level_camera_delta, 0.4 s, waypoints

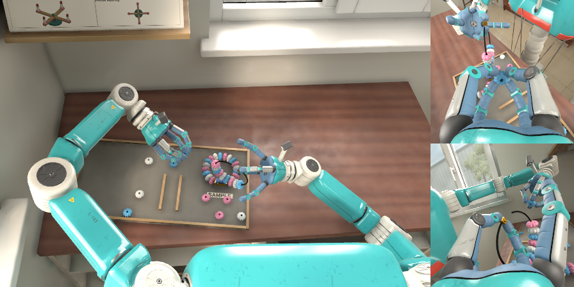R 105 881 530, -91 -35 -21, -41 83 38, 6, tips 0 -9 123, 75 0 122, 0 10 123, -75 0 122. L -50 878 577, 75 49 -44, -11 -57 -82, 20, tips 0 16 123, 17 0 122, 0 -18 122, -17 0 122. Base. Camera 1080, 3 82 57, 100 -4 0

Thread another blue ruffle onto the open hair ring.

R500500500500500500494t500506497i499500500m500491495r500500500 L599458480473500456485t500496498i495500498m500507497r506500498 B500500500
